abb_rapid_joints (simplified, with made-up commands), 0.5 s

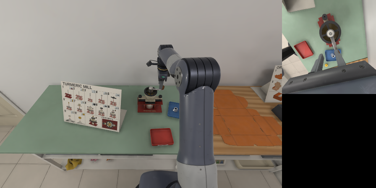R joints -10 47 53 0 79 -82, 625 100 262, 0 0 -100, 100 4 0, 38. Torso joints 573. Base. Camera 22 162 781, 70 7 -71, 11 -99 0
MoveAbsJ [-10.0,47.2,53.4,-0.1,79.2,-82.5], v10, fine, tool0;
g_MoveTo 38.2;
Set_torso [573.2];
Set_base [0.0,0.0,0.0];

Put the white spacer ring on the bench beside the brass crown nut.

MoveAbsJ [-15.2,54.1,44.4,0.0,81.1,-80.6], v150, fine, tool0;
g_MoveTo 44.2;
Set_base [0.0,0.1,0.0];
